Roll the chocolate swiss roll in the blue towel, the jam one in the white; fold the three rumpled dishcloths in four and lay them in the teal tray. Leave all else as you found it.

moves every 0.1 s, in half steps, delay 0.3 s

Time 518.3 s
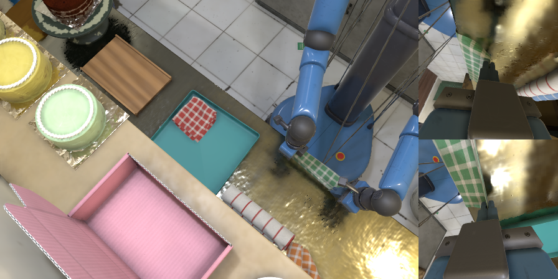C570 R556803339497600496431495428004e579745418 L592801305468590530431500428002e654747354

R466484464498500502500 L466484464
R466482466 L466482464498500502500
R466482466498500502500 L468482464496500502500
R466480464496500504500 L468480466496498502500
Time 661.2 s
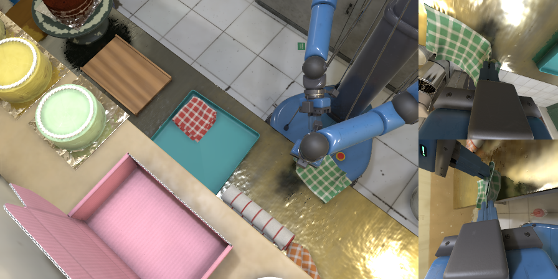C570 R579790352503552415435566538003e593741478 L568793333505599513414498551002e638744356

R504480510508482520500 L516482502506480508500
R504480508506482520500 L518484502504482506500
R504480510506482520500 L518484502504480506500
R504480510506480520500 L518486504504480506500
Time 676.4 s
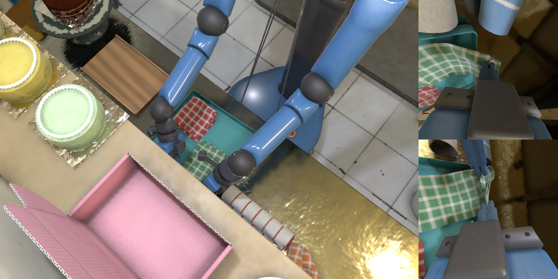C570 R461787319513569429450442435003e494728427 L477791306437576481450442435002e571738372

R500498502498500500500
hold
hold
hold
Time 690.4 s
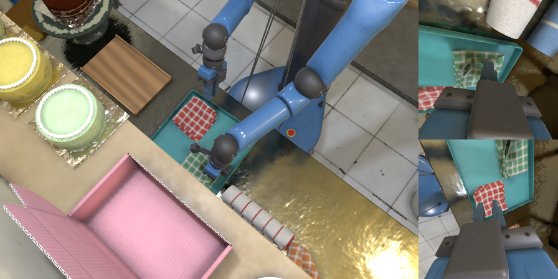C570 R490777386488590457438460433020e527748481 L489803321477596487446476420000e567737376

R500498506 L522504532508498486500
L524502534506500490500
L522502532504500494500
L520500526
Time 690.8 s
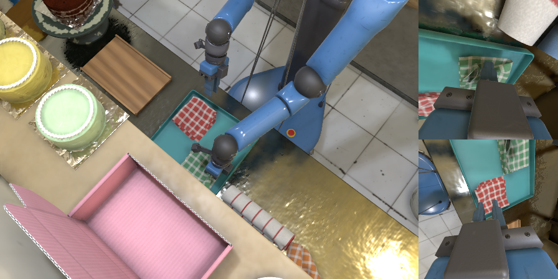C570 R491776390486590459437460434020e528748484 L492808325483598489445481419000e567737377

L516500518
L512502514
L504502506
L500504502
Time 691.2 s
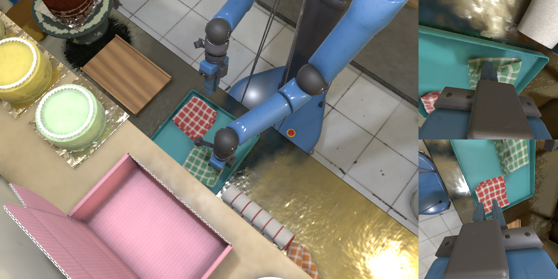C570 R490775390486590459437460434020e528748484 L496808332488599492444486418000e570740380

L500504500
hold
hold
hold
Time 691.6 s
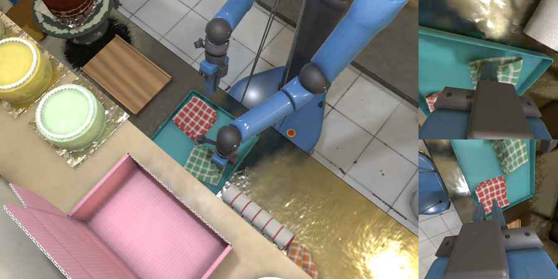C570 R490775390486590459437460434020e528748484 L498809334488599492444486418000e572741381

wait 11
L500498500
L502488502
L504476504
L506466508500500504500
L508458510498500506500
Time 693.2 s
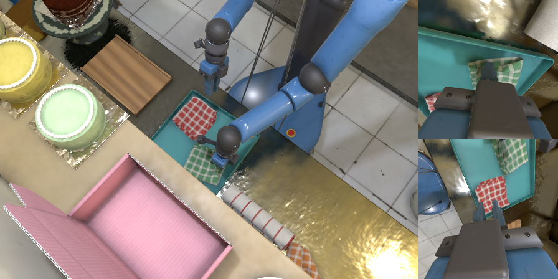C570 R490775390486590459437460434020e528748484 L498809333488599492444486418000e572741381

R502500500500502502500 L512456512498502508500
L514458514496502510500
R500500502 L520460516496502512500
L524462518498502512500
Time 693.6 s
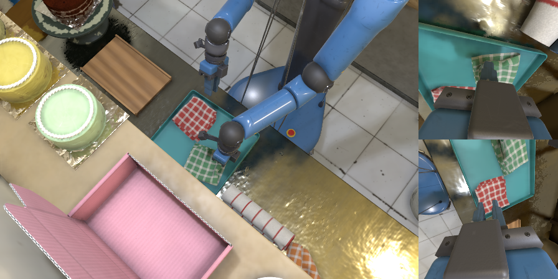C570 R490775390486590459437460434020e528748484 L499802335485599491445484418000e575742384

L526468518498502512500
L524474518496502510500
L522480516498500508500
L516486512500500506500
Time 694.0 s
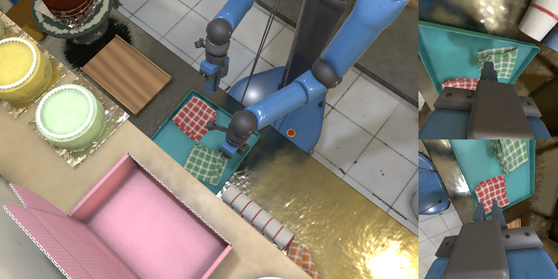C570 R490776390485590459437459434020e528748484 L503793338477597489445478419000e583745389

L508494506
hold
hold
hold
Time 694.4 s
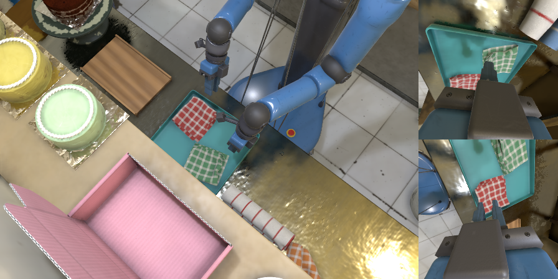C570 R491775390485590459437459434020e528748484 L508788342470595488446473420000e590747393

hold
B499502500
B495508500
B490518500
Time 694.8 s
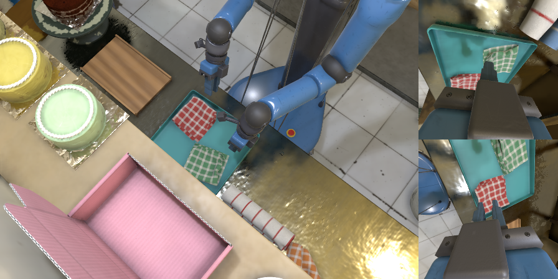C570 R490776390485590459437459434020e528748484 L508788342470595488446473420000e591747393

B486527500
B482534500
B480538500
B479539500
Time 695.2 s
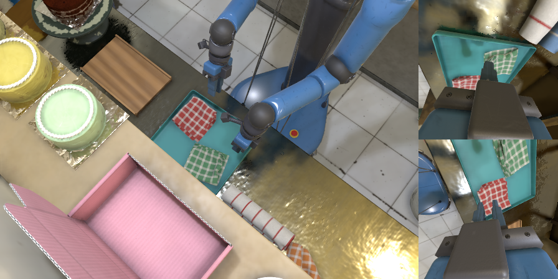C570 R495776389485590459436460434020e532748483 L513788341471595488446473420000e595747392

B480537500
B482533500
B486527500
B490519500
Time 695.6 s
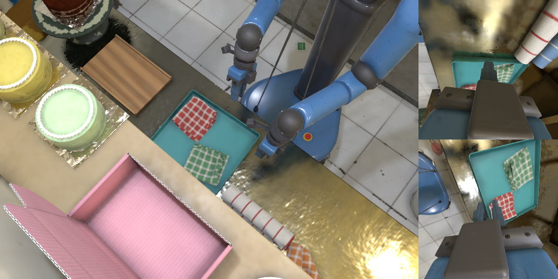C570 R515775383484590459437459434020e550748478 L533788335470595488446473420000e612747387

B495510500
B499505500
B500507500
B500510500
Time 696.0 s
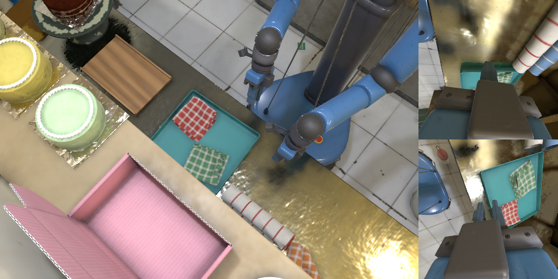C570 R527775380484590459437459434020e563748474 L545788332470595488446473420000e626747384

B500508500
hold
B500502500
L496498504498500500500 B500502500
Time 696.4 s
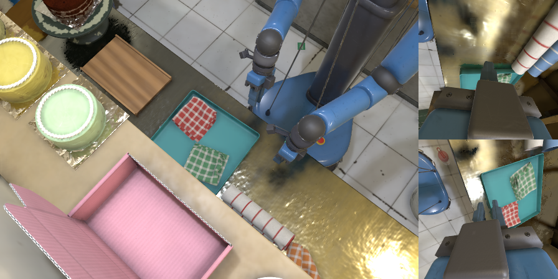C570 R528776378485590459437459434020e566748472 L545788330470595488446473420000e628747382

B500503499
R498500500 B500504500
B500505500
B500506500
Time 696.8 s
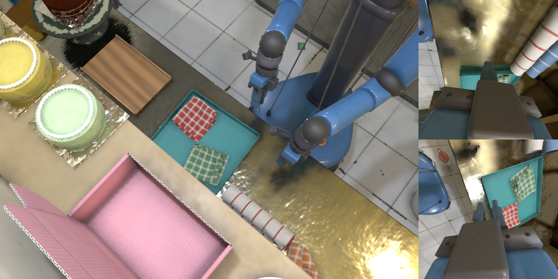C570 R529775377484590459437459434020e567748471 L547788329470595487446472420000e629747381

B500507500
B500508500
B500509500
B500509500
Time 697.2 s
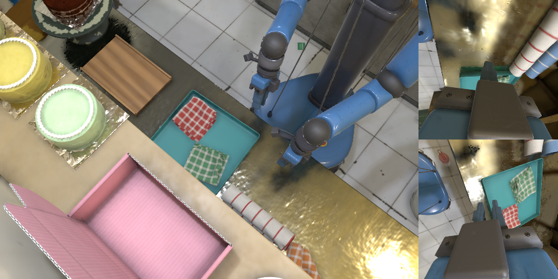C570 R531775375484590459437459434020e568748470 L549788327470595487446472420000e631747379

B500509500
B500510500
B500510500
B500510500
